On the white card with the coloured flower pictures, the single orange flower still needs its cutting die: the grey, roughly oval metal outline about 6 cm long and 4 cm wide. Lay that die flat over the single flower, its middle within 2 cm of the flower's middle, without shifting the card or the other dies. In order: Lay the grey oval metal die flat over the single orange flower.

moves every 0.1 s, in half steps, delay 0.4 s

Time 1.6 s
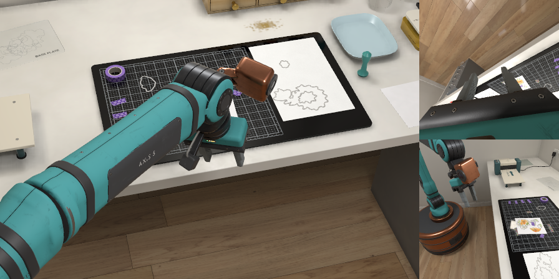C546 R509749473520595526405511530053

R430514613519528493493
R428516612519528493500
R429516610519528493493
R431518612518528494500
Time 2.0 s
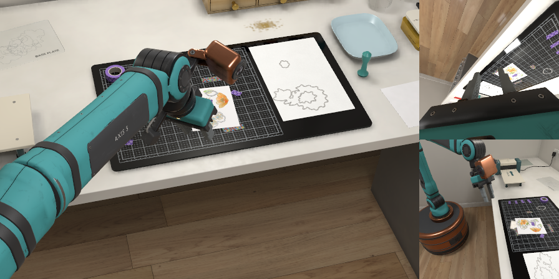C546 R497751492528591531413511547039

R431520612518530494493
R432522613518530494500
R431524612519528493500
R434526611518526494500
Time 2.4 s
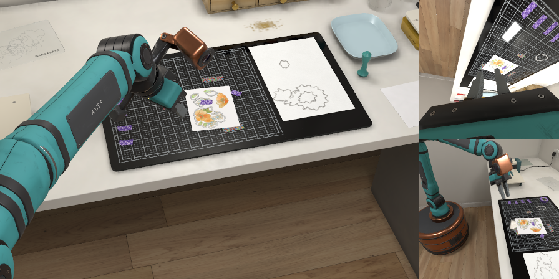C546 R485755512538586535423509563025

R436530611518524494500
R443534609514520496500
R453540604
R467540587
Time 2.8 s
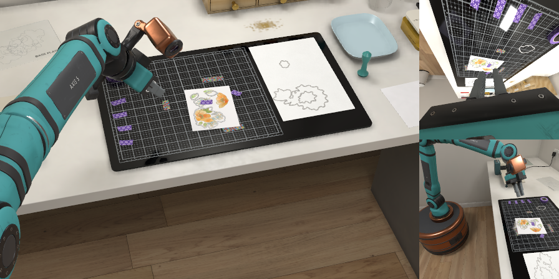C546 R472760534549580536437504577018

R483538564
R494526539
R499512517
R499502504
